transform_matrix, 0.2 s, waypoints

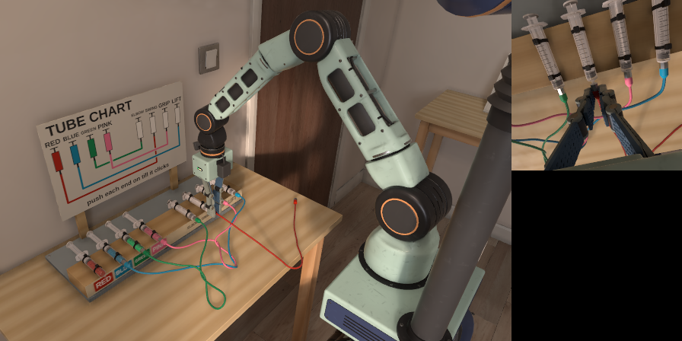R 534 23 76, -1 0 -100, 1 -100 0, 10. Base. Camera -118 660 781, 53 -66 -53, -76 -64 4
matrix: 1.000 0.009 -0.013 0.534 0.009 -1.000 0.000 0.023 -0.013 0.000 -1.000 0.076; gripper: 0.010
base: 0.000 0.000 0.000

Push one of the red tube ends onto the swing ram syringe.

matrix: 1.000 0.024 -0.009 0.546 0.024 -1.000 0.000 0.023 -0.008 0.000 -1.000 0.077; gripper: 0.000
